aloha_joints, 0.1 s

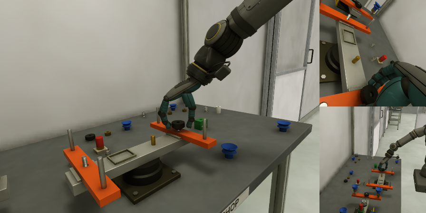R joints 11 8 20 119 36 26 -61, 467 118 96, -1 -2 -100, 78 63 -2, 38, tips 13 14 104, 18 65 106, 4 65 105. Torso joints 519. Base. Camera 159 423 247, 76 -61 -23, -64 -77 -6
[0.197, 0.144, 0.341, 2.079, 0.636, 0.454, -1.069, 0.47, 0.013, 0.014, 0.104, 0.018, 0.065, 0.106, 0.004, 0.065, 0.105, 0.519, 0.000, 0.000, 0.000]

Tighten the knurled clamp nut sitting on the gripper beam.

[0.338, 0.327, 0.427, 1.859, 0.641, 0.835, -1.593, 0.47, 0.013, 0.015, 0.104, 0.018, 0.064, 0.106, 0.004, 0.064, 0.105, 0.519, 0.000, 0.000, 0.000]
